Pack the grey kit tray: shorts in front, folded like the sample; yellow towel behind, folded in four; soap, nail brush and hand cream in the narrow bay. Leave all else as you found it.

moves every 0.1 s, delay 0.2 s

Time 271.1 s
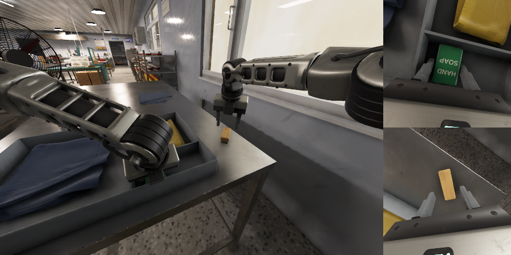C530 R536564364507598520594500465060e563508288 L472576314480588543591501542063e415508300 E510530

L500477500
L500476500
L499478500
L499482501
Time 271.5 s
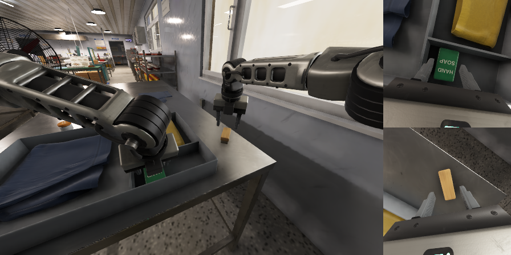C530 R536564364507598520594500465060e563508288 L472568314480588543591501542063e413504298 E510530

L497485502501499500503
L493486504
L488487505501499501500
L483488507501498501500
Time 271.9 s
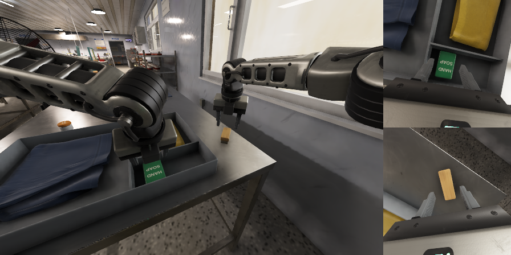C530 R536564364507598520594500465060e563508288 L472560314480588543591500542065e412502295 E510530

L480489509e481501487
L476490511501499500500
L473491512501499500503
L470492513
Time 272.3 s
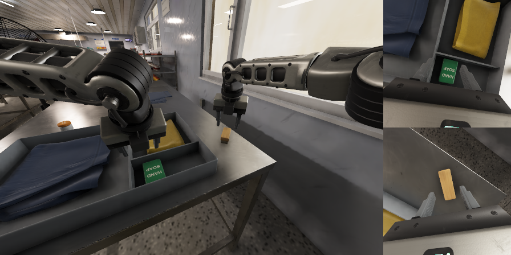C530 R536564364507598520594500465060e563508288 L465555317478587544590500544066e405502291 E510530

L468493514501498501500
L467495514
L468496514
L469497514501499500500
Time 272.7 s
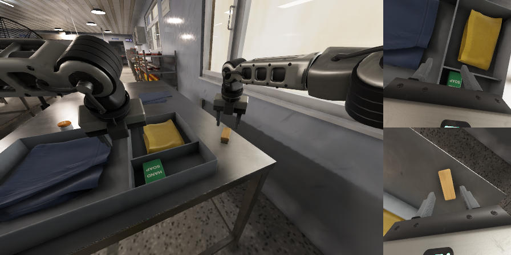C530 R536564364507598520594500465060e563508288 L453551322477587544589500546069e394507284 E510530

L471498513
L473500512501499501500e487510486
L479500509500499501500
L490499505
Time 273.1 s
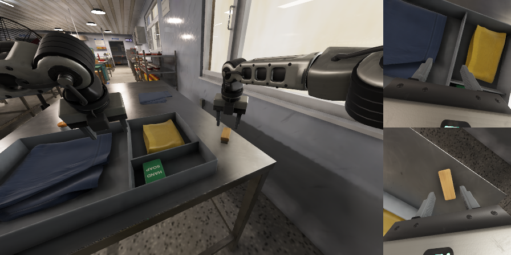C530 R536564364507598520594500465060e563508288 L438550329477586545588500547069e385515275 E510530

hold
L500500500
hold
R500501500
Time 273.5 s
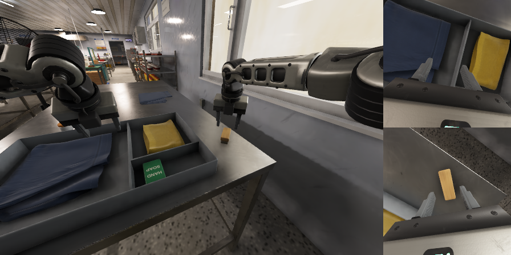C530 R536564364507598520594500465060e563508288 L434550330476586545588500547069e384516274 E510530

R500504501
R501507502
R501510502
R501511502500500500497
R500512502
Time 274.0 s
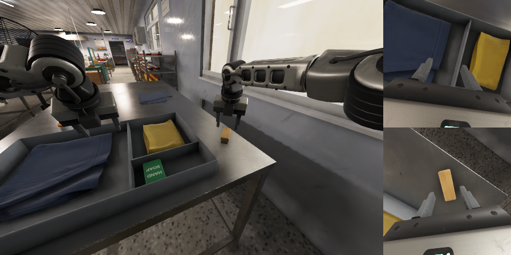C530 R536566364507598520594500465060e563509288 L434550330476586545588500547069e384516274 E510530

R500513503
R501514503
R501513503500500500496
R501511502
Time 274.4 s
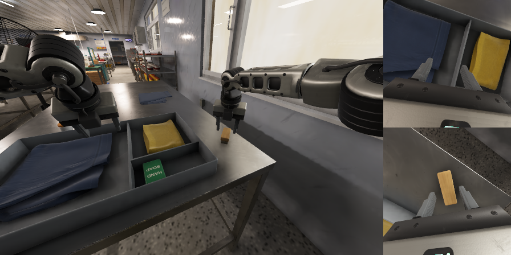C530 R537571365507598519594500465057e563511289 L434550330476586545588500547069e384516274 E510530

R501511502
R501509502
R500507502
hold
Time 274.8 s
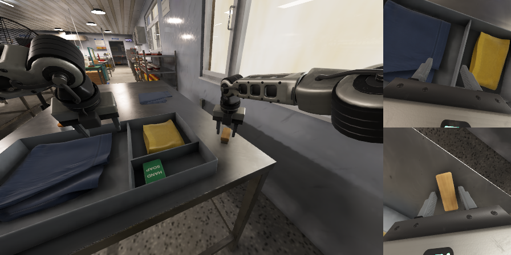C530 R537577366507598519594500465053e563515290 L434550330476586545588500547069e384516274 E510530

R500501500
hold
hold
R500500500500500500496
hold
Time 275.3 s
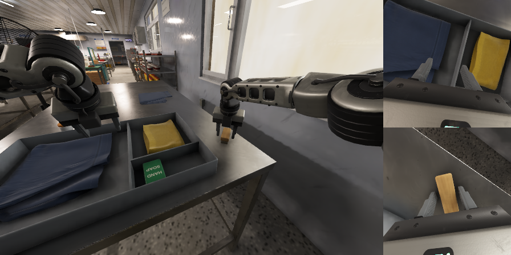C530 R537578366507598519594500465053e563515290 L434550330476586545588500547069e384516274 E510530

R500500500500500500496
hold
R500500500500500500496
hold
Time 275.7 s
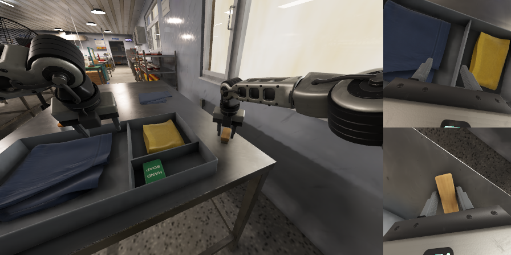C530 R537578366507598519594500465045e563515290 L434550330476586545588500547069e384516274 E510530

R500500500500500500496
hold
R500500500500500500496
hold
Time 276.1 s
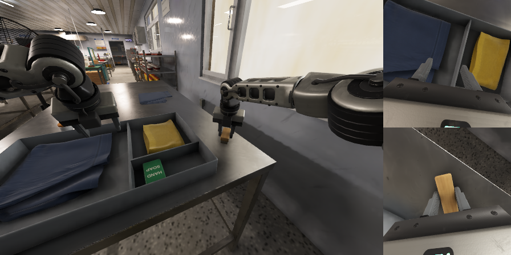C530 R537578366507598520594500465037e563515290 L434550330476586545588500547069e384516274 E510530

R500500500500500500496
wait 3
R500500500500500500505
hold
hold
R500494499500499500500 L494500503
R500487498 L487500505501499500500
R499482497500499500500 L483500507
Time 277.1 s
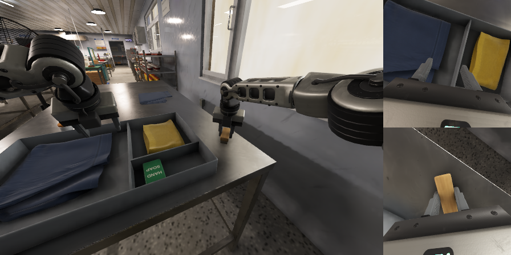C530 R537578366507598519594500465033e563515290 L434550330476586545588500547069e383516274 E510530

R498482497500499500500 L481500508500499500503
R497482496500498500500 L479500509500499500500
R496483495 L478500509
R496484493499497500500 L476500510501499501500
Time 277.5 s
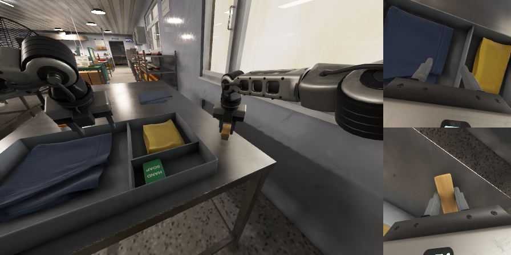C530 R537571365507598520594500467033e564511289 L426550334475586545587500549072e381520270 E510530

R495486492499496500500 L475500512
R492488490500495500500 L474501513501499500500
R488489487500493500500 L474501512501498500500
R485489484500492500500 L473501513
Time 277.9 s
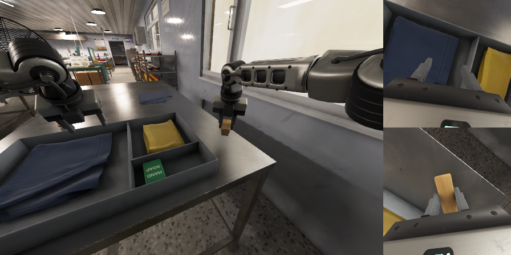C530 R535565363506598519596500471033e564508288 L417550338474585545587500549072e379523268 E510530

R483490482500492500500 L472500514
R481491481500492500500 L471501514501499501500
R479493480500492501500 L471501515501498501503
R478494479499492501500 L471501515
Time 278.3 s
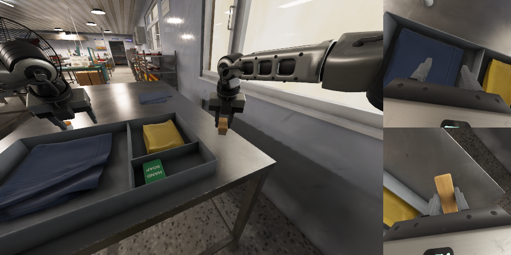C530 R529560356504598520598500481033e566502285 L406551343473585545586500551072e377526265 E510530

R478496479499492500500 L471501516501499500500
R479498480500491500500 L470502516501498500500
R480499481500490500500e498492495 L471502516
R482499482500490500500e497492495 L472501516501499501500e501496502
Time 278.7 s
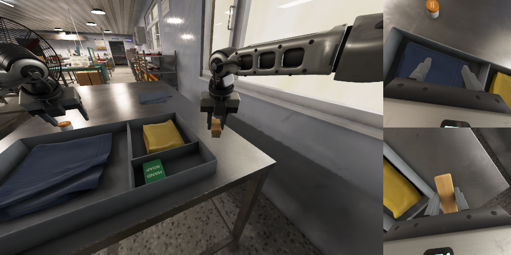C530 R520558348501598520600500493033e567498283 L393551350472585545585500553075e377527264 E510530

R482500483500491500500 L472502516501499501500
R482500483500491500500 L472502516501498500500
R482500483500491500500 L473504516
R482500484500491500500 L474504516
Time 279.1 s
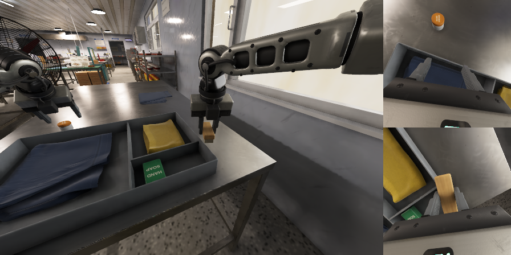C530 R511557339498598521600500508033e566494280 L379552357470584545584500555075e377526266 E510530

R483500485499491500500 L475506516501500501500
R483500485499491500500 L476508516501499501500
R484500486500491501500 L477509516
R484500486500492501500 L478510515
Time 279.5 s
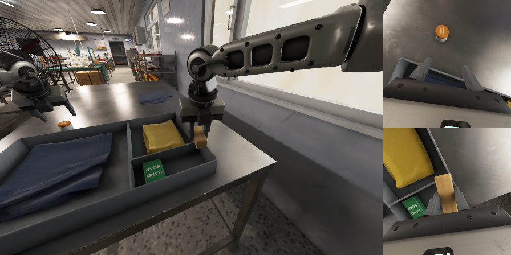C530 R504557333496598520598500520033e565494280 L370554363470584545583500556075e379525269 E510530

R485500487500492500500 L479511514
R485501487500493500500 L481511514501500501500
R486503488500495500500 L482510513
R487505489500496500500 L484509512
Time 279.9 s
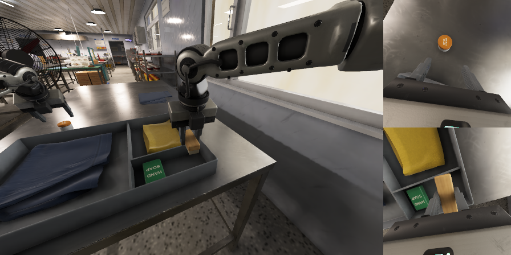C530 R498558327493598519595500532033e563493280 L360558370469584545583500556075e381524274 E510530

R488507490500496500500 L485509511
R489507492500496500500 L486508511
R490506493500496500500 L488507509501499500500
R494504495 L493504505
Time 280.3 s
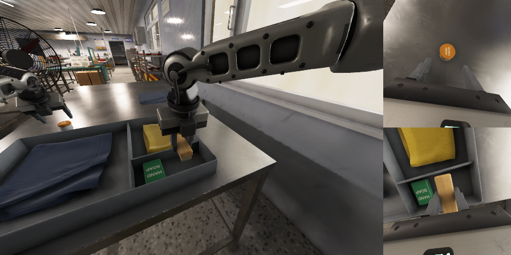C530 R492559322492598519592500539033e560493280 L353562375469583546583500556075e385524279 E510530

hold
hold
hold
hold
